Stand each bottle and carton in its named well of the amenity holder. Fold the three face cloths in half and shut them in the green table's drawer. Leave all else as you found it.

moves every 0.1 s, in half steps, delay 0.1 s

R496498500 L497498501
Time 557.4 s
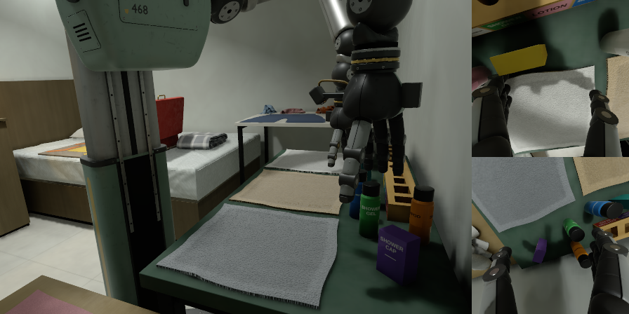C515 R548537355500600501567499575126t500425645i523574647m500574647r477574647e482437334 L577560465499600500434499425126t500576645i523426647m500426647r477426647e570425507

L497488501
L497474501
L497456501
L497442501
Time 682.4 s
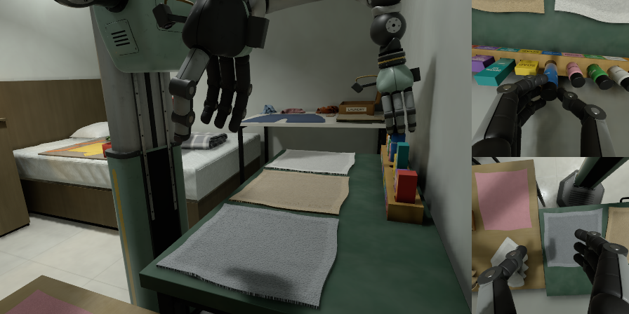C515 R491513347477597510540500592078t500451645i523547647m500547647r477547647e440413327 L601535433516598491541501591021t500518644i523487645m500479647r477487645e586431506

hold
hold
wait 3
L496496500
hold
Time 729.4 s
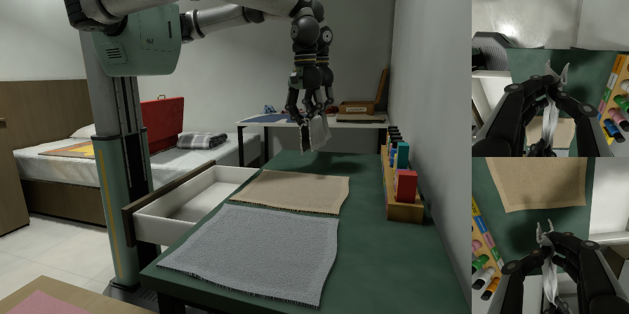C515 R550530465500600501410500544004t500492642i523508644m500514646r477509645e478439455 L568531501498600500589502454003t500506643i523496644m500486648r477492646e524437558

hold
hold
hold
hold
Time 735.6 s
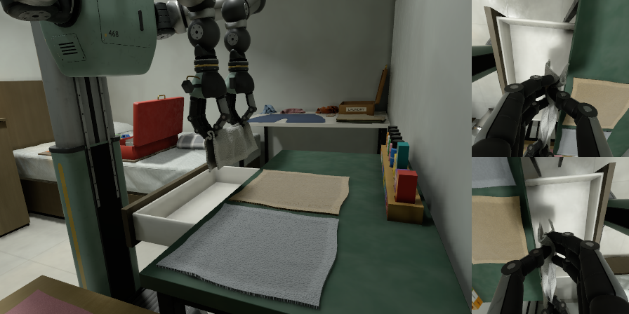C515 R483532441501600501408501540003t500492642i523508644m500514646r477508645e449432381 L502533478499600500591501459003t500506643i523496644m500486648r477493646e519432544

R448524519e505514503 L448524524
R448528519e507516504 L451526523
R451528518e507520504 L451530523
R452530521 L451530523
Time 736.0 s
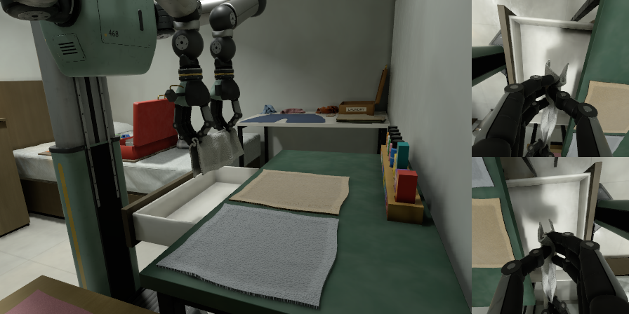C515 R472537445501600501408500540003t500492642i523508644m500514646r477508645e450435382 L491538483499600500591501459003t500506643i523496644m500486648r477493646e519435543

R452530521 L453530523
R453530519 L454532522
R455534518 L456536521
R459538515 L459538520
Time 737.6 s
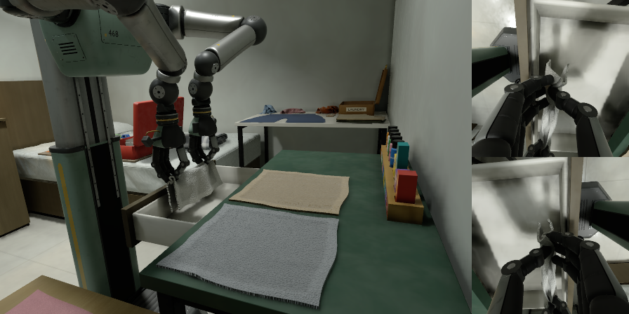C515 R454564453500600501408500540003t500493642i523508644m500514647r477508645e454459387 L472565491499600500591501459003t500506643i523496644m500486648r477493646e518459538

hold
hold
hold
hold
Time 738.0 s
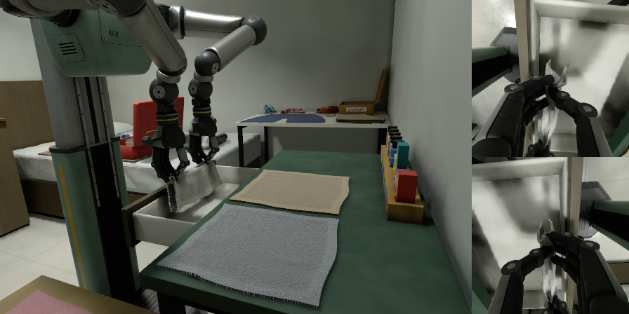C515 R454564453500600501408500540003t500493642i523508644m500514647r477508645e454459387 L472565491499600500591501459003t500506643i523496644m500486648r477493646e518459538

hold
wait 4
R498504499 L499506502
R501510498 L502512501
R504518497 L504518497
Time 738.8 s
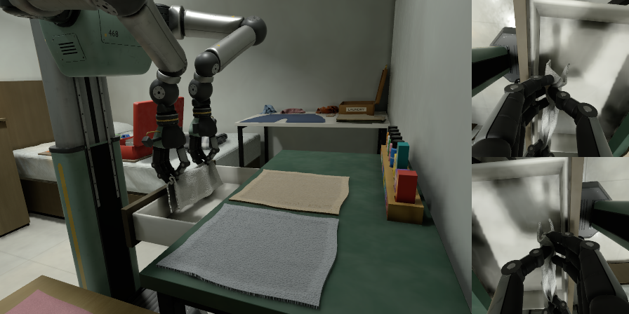C515 R454564453500600501408500540003t500493642i523508644m500514647r477508645e454459387 L472565491499600500591501459003t500506643i523496644m500486648r477493646e518459538

R506522496 L506522496
R512522495 L511522496
R514518494 L516520495
R515516492 L516516495
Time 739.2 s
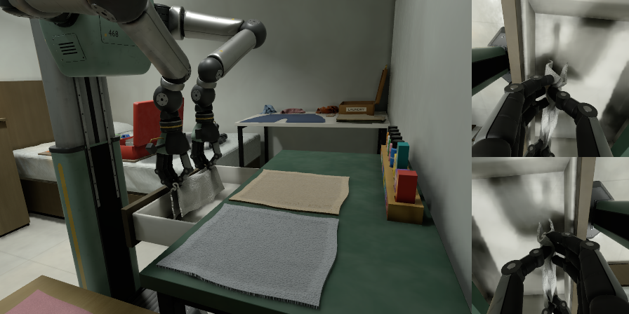C515 R457569452500600501408500540003t500493642i523508644m500514647r477508645e453462387 L474570490498600500591501459003t500506643i523496644m500486648r477493646e518462538

R515514492 L517514493
R516514490 L517514493
R518514491 L517514493
R518514491 L519514494
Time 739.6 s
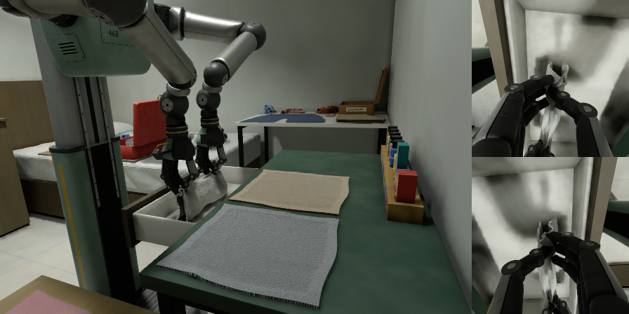C515 R461572450500600501408500540003t500493642i523508644m500514647r477508645e452463387 L478574488498600500591502459003t500506643i523496644m500486648r477493646e518463539

R518514491 L519514494
R515514492 L519514494
R515514492 L517516493
R515516492 L516516495
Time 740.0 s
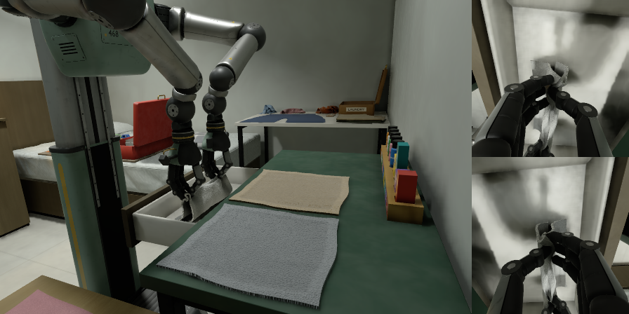C515 R465576448500600501408500540003t500493642i523508644m500514647r477508645e452465386 L483577486498600500591502459003t500506643i523496644m500486648r477493646e517465539

R515516492 L516514495
R515516492 L517514493
R518516491 L517516493
R518514491 L519516494
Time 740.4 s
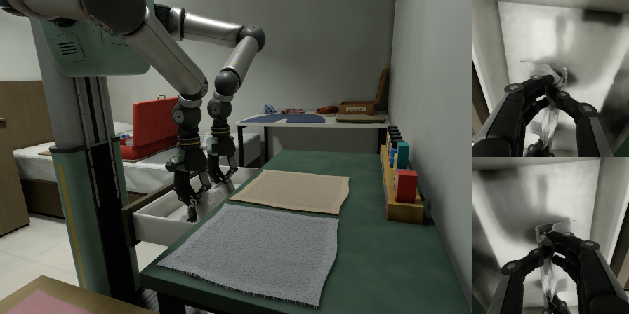C515 R469580447500600501408500540003t500493642i523508644m500514647r477508645e452467387 L487581484498600500591502459003t500506643i523496644m500486648r477493646e517466538

R517514493 L519514494
R515514492 L517514493
R515514492 L517514493
R518514491 L519514494
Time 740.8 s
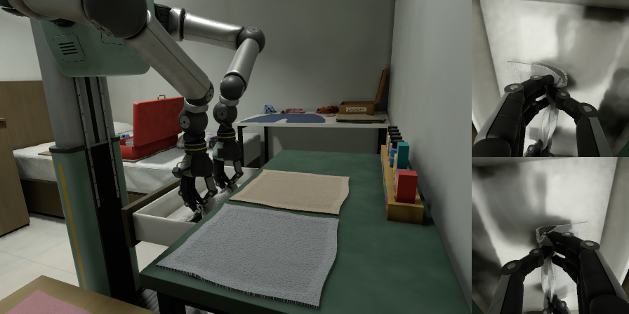C515 R473583445500600501408500540003t500493642i523508644m500514647r477508645e452468388 L491584482498600500591502459003t500506643i523496644m500486648r477493646e517468537

R518514491 L519514494
R516514490e507500508 L517514493e497502487
R516514490e505500507 L517514493
R519512489 L521512493
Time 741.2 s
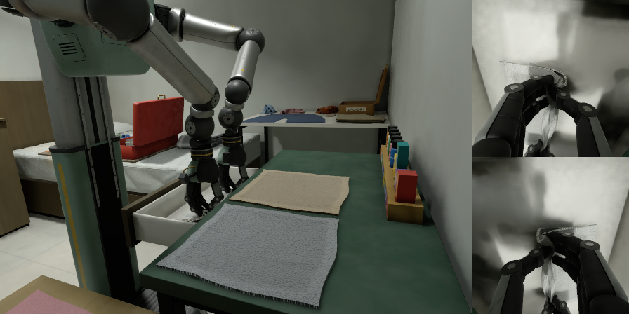C515 R478587443500600501408500540003t500493642i523508644m500514647r477508645e452469389 L495588480498600500591502459003t500506643i523496644m500486648r477493646e516469536

R518510491 L521510495
R515506492 L516506495
R512504495 L511504496
hold
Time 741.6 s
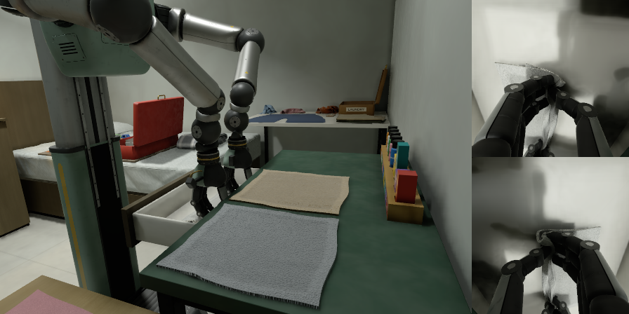C515 R482589441500600501408500540003t500493642i523508644m500514647r477508645e453470390 L499590479498600500591502459003t500506643i523496644m500485648r477493646e516470534

L502502501
hold
hold
R493492501 L493494505
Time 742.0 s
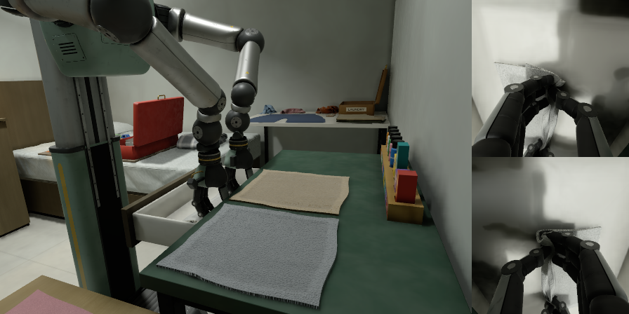C515 R482589441500600501408500540003t500493642i523508644m500514647r477508645e453470390 L500590479498600500591502459003t500506643i523496644m500485648r477493646e516470534

R487484505 L488488507
R480476508 L479480510
R473470509 L474472512
R470468512 L471466513
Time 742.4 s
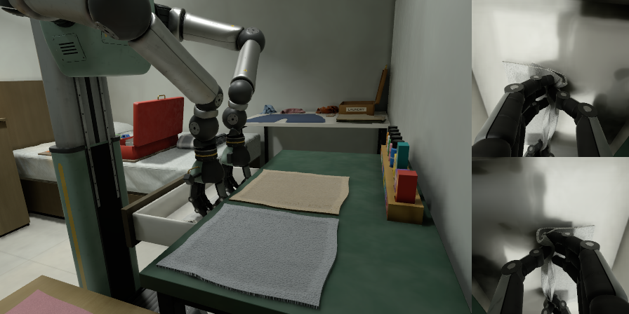C515 R479586443500600501408500540003t500493642i523508644m500514647r477508645e453469389 L497587480498600500591501459002t500506643i523496644m500486648r477493646e516469535

R471468513 L471468513
R474468512 L471470513
R474468512 L472468511
R472470511 L472468511
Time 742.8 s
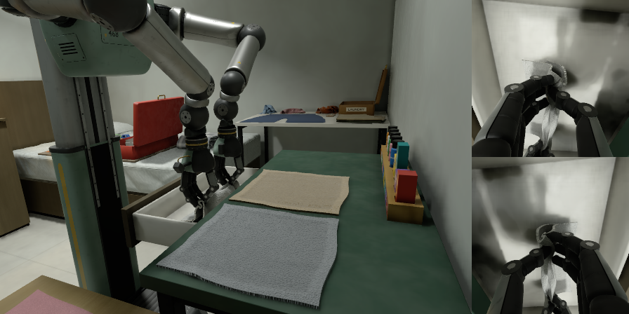C515 R473579445501600501408500540003t500493642i523508644m500514647r477508645e452466387 L491580482499600500591501459002t500506643i523496644m500486648r477493646e517466538

R471470513 L471470513
R471470513 L472470511
R474468512 L472468511
R474468512 L472468511
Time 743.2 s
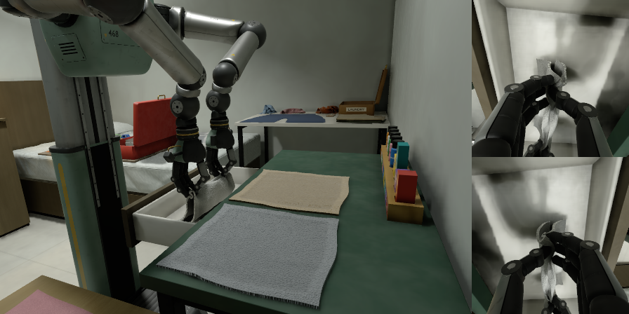C515 R467572448501600501408500540003t500493642i523508644m500514647r477508645e452463386 L485573485499600500591501459002t500506643i523496644m500486648r477493646e518463539

R471470513r500497499e506480501 L471470513e502482496
R471470513 L471470513
R471470513 L471470510
R471474514t500509496 L468476511
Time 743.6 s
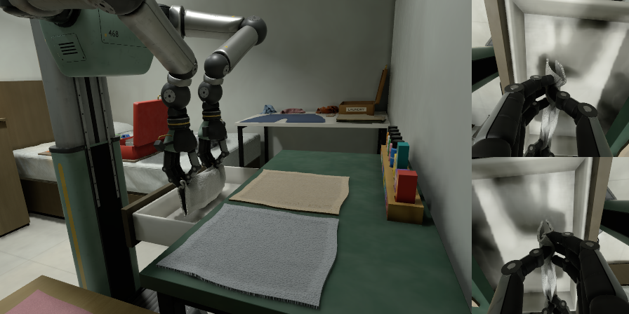C515 R462566450501600501408500540003t500493642i523508644m500514647r477508645e453459386 L479567487499600500591501459002t500506643i523496644m500486648r477493646e519459539

R466482514 L466482514
R463494515 L463492515
R463504515m500490497r500497499 L463504515
R467516513i500497499 L469516514
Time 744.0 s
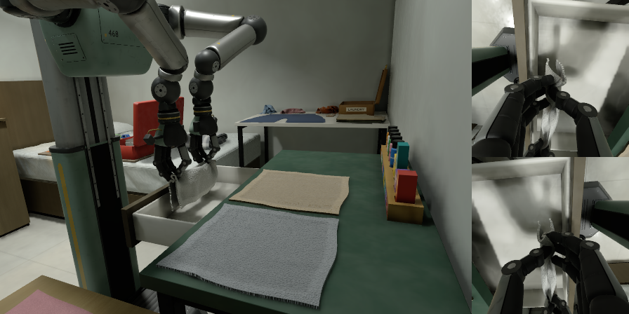C515 R454563453500600501408500540003t500493643i523508644m500514647r477507645e454458387 L472564490499600500591501459002t500506643i523496644m500486648r477494646e518459538

R475524510 L474524512
R486524506t500510496 L486524506
R495520502 L494520504
L499512502
